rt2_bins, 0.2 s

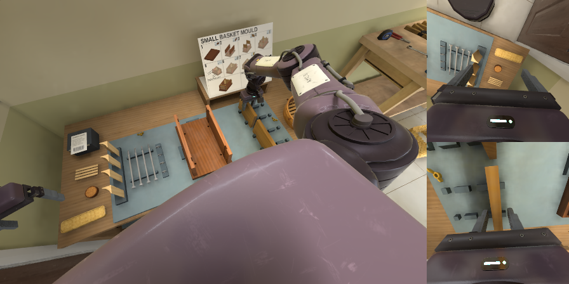R 486 -564 107, 0 1 -100, 27 96 1, 43. L 440 331 334, 0 0 -100, 0 100 0, 110. Base. Head -36 61. Camera 111 -40 822, 38 -28 -88, -59 -80 0

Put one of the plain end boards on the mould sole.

0 127 128 118 128 128 128 156 127 128 128 128 128 128 0 128 128 128 128 128
